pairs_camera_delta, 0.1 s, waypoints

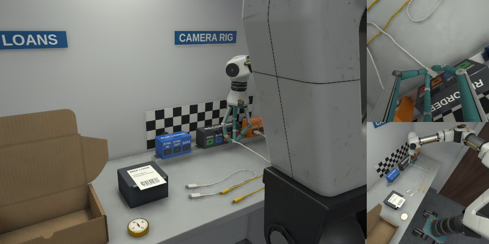R 205 69 1089, -2 94 34, -83 -21 52, 12, tips 0 -9 200, 19 7 200, -7 3 201. Base. Camera 481, 1 -94 -33

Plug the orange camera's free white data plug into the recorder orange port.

position x=-4 y=+1 z=+3 rotation rx=+2.3 ry=-0.8 rz=+1.0 grip=-12 thumb thumb_x=+0 thumb_y=+2 thumb_z=+0 index index_x=-13 index_y=-3 index_z=-3 middle middle_x=+8 middle_y=+10 middle_z=-1 | base forward=+0 left=+0 turn_left=+0.0
